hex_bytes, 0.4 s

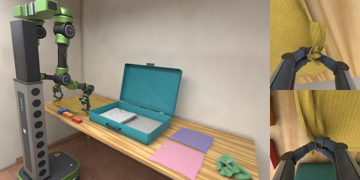R -463 590 1465, 4 100 6, 43 -8 90, 0, tips 0 -7 142, 12 7 144, -12 6 143. L -838 543 1686, 10 98 14, -91 15 -38, 0, tips 0 5 140, 12 -9 144, -12 -8 143. Base. Camera 636, 1 23 97, 100 -6 0

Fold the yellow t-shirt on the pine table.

7E18C57777807FD92DFFB8008008008008008008008008007066907348A97898B7FFF800800800800800800800800800800800800
